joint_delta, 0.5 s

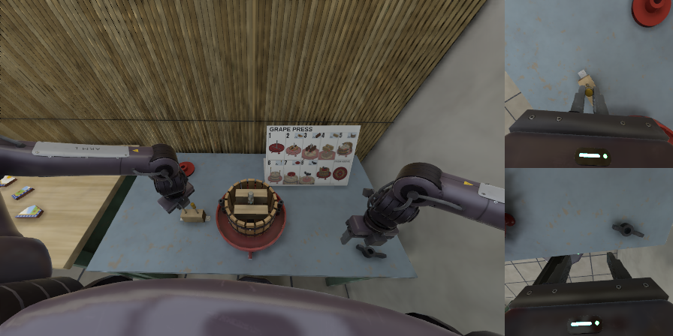R joints 104 74 -124 125 -75 -4 -44, 318 -309 163, -11 -1 -99, 6 -100 0, 66. L joints 102 57 -130 118 -68 -21 -152, 397 313 136, 13 23 -97, 86 -51 -1, 14. Torso joints 809. Base. Camera 130 8 734, 62 6 -78, 10 -99 0

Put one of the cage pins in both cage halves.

R500569478472515450191500 L502502501502500500499486 T499 B500500500
